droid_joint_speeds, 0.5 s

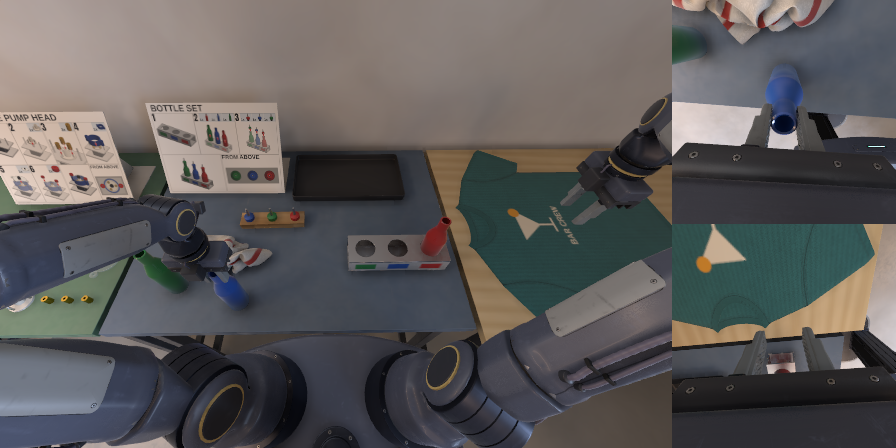R joints 33 18 -2 74 -16 77 -123, 402 -529 272, 0 0 -100, -100 0 0, 42. L joints -22 -1 -28 132 -27 50 13, 289 271 174, 0 0 -100, 1 -100 0, 27. Torso joints 570. Base. Head 0 55. Camera 44 -1 733, 57 0 -82, 0 -100 0

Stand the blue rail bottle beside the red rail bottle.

[0.00, 0.00, 0.00, 0.00, 0.00, 0.00, 0.00, 0.62, -0.07, -0.21, 0.11, -0.13, 0.02, 0.38, 0.05, 1.00, 0.000, 0.000, 0.000, 0.000, 0.00, 0.00]
